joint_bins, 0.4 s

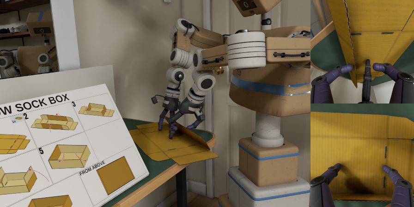R joints 114 -7 -127 91 -49 7 -91, 434 -51 17, 25 4 -97, 16 -99 0, 101, tips 0 -59 146, 0 58 146. L joints 96 24 -99 114 -56 -12 9, 391 47 48, 23 -43 -87, 96 24 14, 43, tips 0 32 130, 0 -28 130. Torso joints 473. Base. Camera 660 1043 379, -17 -96 -21, -98 18 -6

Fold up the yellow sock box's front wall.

128 128 128 128 128 128 128 197 128 128 128 128 128 129 132 123 135 82 125 161 121 92 128 128 128 128 126 128 128 128 128 128
